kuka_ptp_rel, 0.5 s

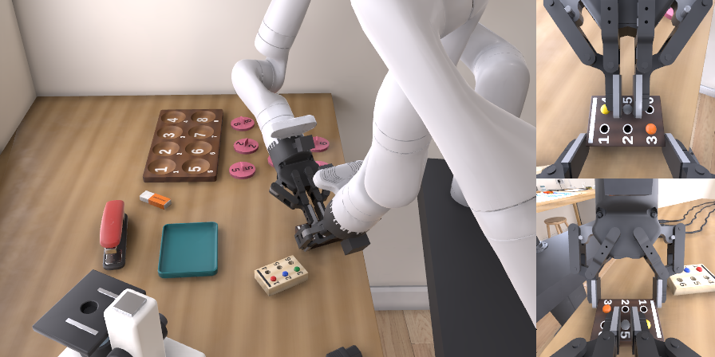R joints -3 54 0 104 -51 76 160, 384 -112 39, -44 77 -46, 87 50 0, 11. L joints 26 38 -31 128 -36 -19 52, 358 -65 22, 27 -48 -83, -87 -50 0, 74. Camera 352 754 733, 11 -81 -58, -99 -13 -1

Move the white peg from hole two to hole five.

R: PTP_REL {A1 -0.08, A2 -1.94, A3 -0.36, A4 1.85, A5 -0.09, A6 -0.42, A7 0.03}
R: GRIP(14.1)
L: GRIP(64.4)
